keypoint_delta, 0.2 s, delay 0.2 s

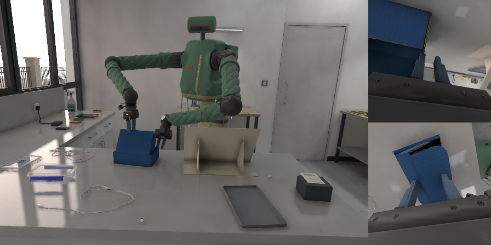R -319 393 1467, 0 100 0, 26 0 96, 51. L -141 500 1464, -16 64 -75, 98 1 -20, 20. Base. Camera 590, 1 23 97, 100 -2 0

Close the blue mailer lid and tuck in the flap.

R515528504498491479488505471 L501509500505502500496502502 B500500500
